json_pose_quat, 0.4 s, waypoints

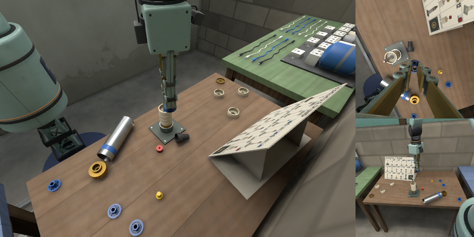R 361 -599 266, 0 -2 -100, -48 -88 2, 15. Camera 136 -888 584, 44 50 -74, 75 -67 0
{"arm": {"position": [0.361, -0.599, 0.266], "rotation": [0.012, 0.969, -0.249, 0.001], "gripper": 0.015}}

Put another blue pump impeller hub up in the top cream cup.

{"arm": {"position": [0.406, -0.511, 0.257], "rotation": [0.002, 0.967, -0.255, 0.001], "gripper": 0.000}}
